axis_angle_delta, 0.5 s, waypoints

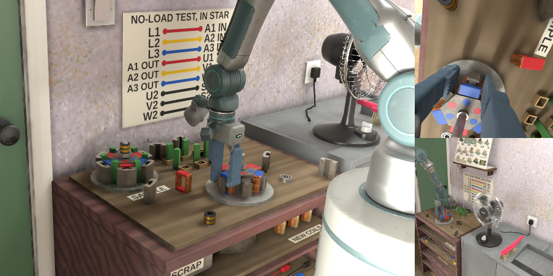R 513 -83 61, 0 0 -100, 99 -16 0, 44. Camera -204 929 604, 56 -75 -34, -79 -61 6

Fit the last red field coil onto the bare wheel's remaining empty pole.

position: 1.5 1.0 2.2; rotation: 0.02 0.01 1.00 1.5
